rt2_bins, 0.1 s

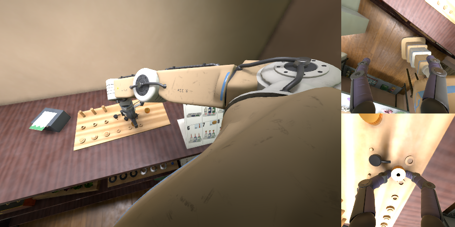R 496 -217 827, -1 0 -100, -96 27 1, 25, tips 0 -21 146, 0 21 146. L 355 313 1280, 0 0 -100, 0 -100 0, 126, tips 0 75 146, 0 -74 147. Base. Head -48 53. Camera 67 -54 1469, 40 -45 -80, -74 -67 0

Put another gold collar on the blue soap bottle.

0 127 128 135 128 128 128 233 128 128 128 128 128 128 128 128 128 128 128 128 0 128 128 128 128 128 128 128 128 128 128 128
